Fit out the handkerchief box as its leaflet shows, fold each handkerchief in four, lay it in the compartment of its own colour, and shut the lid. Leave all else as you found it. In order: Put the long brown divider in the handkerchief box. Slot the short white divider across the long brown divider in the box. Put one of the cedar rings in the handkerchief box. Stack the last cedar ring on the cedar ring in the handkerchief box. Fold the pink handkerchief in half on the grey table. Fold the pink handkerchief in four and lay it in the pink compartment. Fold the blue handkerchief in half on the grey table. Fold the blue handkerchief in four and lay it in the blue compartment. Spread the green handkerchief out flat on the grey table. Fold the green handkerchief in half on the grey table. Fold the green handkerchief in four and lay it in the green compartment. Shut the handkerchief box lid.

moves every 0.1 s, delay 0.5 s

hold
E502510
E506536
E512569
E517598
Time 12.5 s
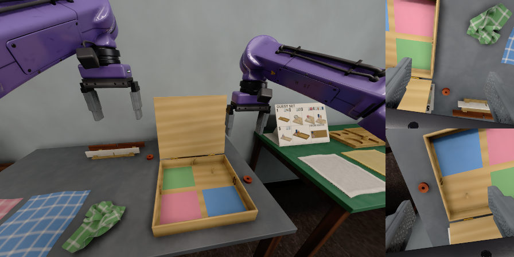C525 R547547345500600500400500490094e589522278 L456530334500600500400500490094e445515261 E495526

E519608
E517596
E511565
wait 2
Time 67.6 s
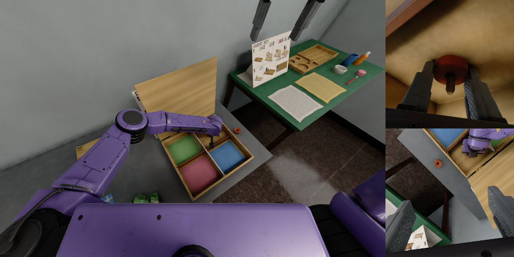C557 R559537347500600500400500501094e593512276 L534671355508593536403499524041e457585311 E500557

R505522503500495500492 L500499500500500500515
R509539505499491500500 L500498500
R512552507499488500497e529522508 L501496500e497501500
R514563507499487500500e533528509 L501488500e495497502
R514569508500487500500e534532510 L500477500
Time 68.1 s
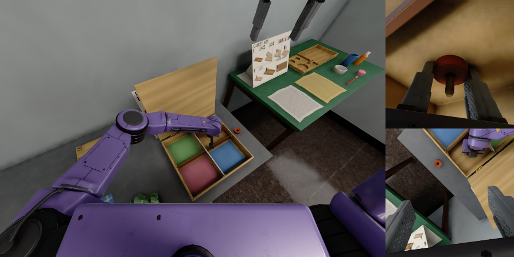C557 R559537347500600500400500501094e593512277 L534672355508593536403500524041e457585311 E500557

R514572507500488500500e532533509 L500464500
R513573507500489500495e529534509 L500453500
R513574506500490500500e526534509 L500446500
R513574507500491500500e523534509 L500441500
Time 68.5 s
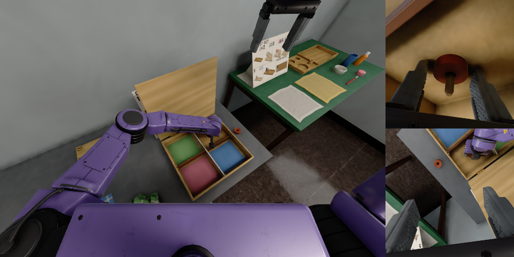C557 R561546349500600499400500493083e599515278 L534671355509593536403500524056e457585311 E500557

R513574507500492500500e520534509 L500446500
R513574507500492500495e517533509 L500456500
R512575507501493500500e514533509 L500472500
R512575507501493500500e512533509
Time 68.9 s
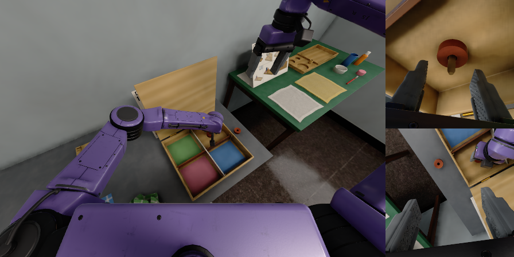C557 R566568351500600499402500480078e609525280 L534662355509593536403500524056e455580312 E500557

R511575507501493500500e509533510
R511574507500493500497e506531510
R511574507500493500500e503530511
R510574508501493500500e501532512
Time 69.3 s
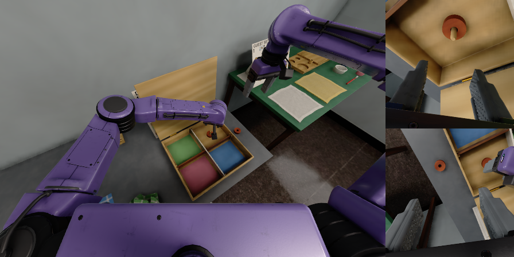C557 R570591353501600499404500471073e615536284 L534645355509593536403500524056e451571313 E500557

R509574508501493501500
R508574509501493501500
R507572508501493501500
R506568508501494500500e491531514
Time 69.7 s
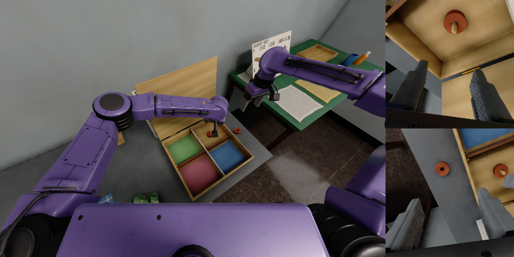C557 R573615356501600499407500463070e618546287 L534642355508593536403500524056e451569313 E500557

R505557507501494500500e491530513
R503544506
R502527504
R500513502501499500500
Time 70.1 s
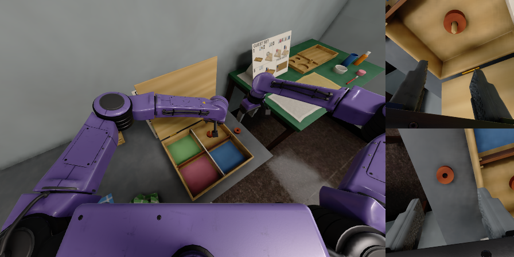C557 R576638358500600499410500456070e618556291 L534641355508593536403500524056e451569313 E500557

hold
hold
R500500500
hold
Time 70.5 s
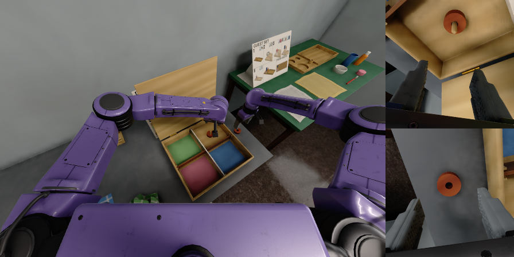C557 R578658360500600499413500450070e615565295 L534642355508593536403500524056e451569313 E500557

R500505500500500500497
R500515500
R499524500500500501496
R499530500
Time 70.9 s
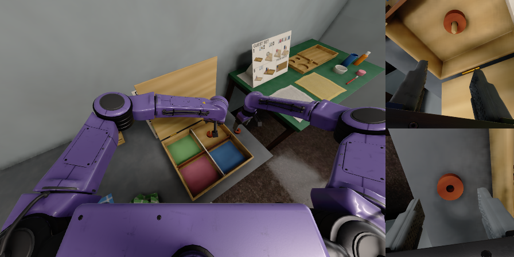C557 R578661361500600500414500449070e614567296 L534642355508593536403500524056e451570313 E500557

R499530500500500501493
R499528499
R500521499
R500513499
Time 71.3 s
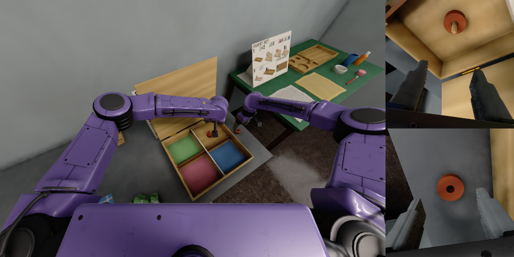C557 R578662361500600500414500449067e614567296 L534642355508593536403499524056e451570313 E500557

R500506500
hold
R500500500500500500460
R500500500500500500460
